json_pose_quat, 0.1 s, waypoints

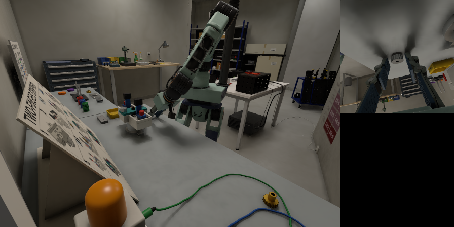R 433 -99 26, -29 -64 -71, 91 -42 0, 38. Base. Camera 1062 319 349, -82 -42 -38, -46 89 1
{"arm": {"position": [0.433, -0.099, 0.026], "rotation": [0.207, 0.777, 0.499, -0.322], "gripper": 0.038}, "base": [0.000, 0.000, 0.000]}

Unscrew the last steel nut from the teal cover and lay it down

{"arm": {"position": [0.434, -0.099, 0.026], "gripper": 0.039}}
